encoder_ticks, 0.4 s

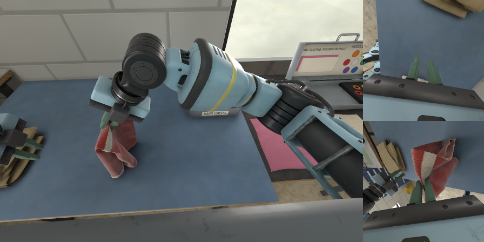R joints 101 5 -70 99 79 -73 -91, 415 167 1029, -1 61 -79, 1 -79 -61, 8. L joints 7 127 -5 128 99 -42 -46, 396 399 945, 18 -1 -98, 98 3 18, 20. Torso joints 426. Base. Head -4 52. Camera 179 -5 1328, 62 -4 -79, -7 -100 0
3195,2100,1257,3171,2949,1218,1011,8,2128,3491,1996,3505,3169,1568,1526,20,426,0,0,2048,2004,2638

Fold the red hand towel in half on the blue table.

3071,2219,1279,3275,2912,1344,950,4,2128,3492,1996,3505,3169,1568,1527,20,426,0,0,2048,2003,2636
